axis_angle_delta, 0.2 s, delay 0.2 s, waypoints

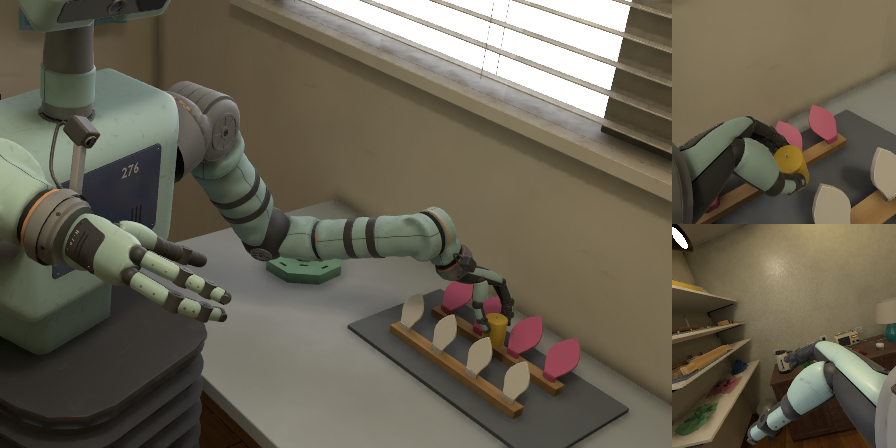R 442 -253 534, 67 64 -38, 73 -66 17, 81, tips 13 -10 103, 18 89 104, 3 90 105. L 454 529 96, 45 -17 -88, -34 -94 0, 32, tips 13 -16 104, 18 -61 105, 3 -61 105. Base. Camera 852 -786 937, -43 78 -46, 85 52 9

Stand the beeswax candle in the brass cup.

right position: -0.1 -0.1 0.0; rotation: -0.42 -0.10 -0.90 0.1
left position: -1.6 0.8 2.0; gripper: 1.7; thumb: 0.1 -1.3 -0.3; index: 0.0 0.8 -0.1; middle: 0.1 0.3 0.0
base: 0.0 0.0 0.0
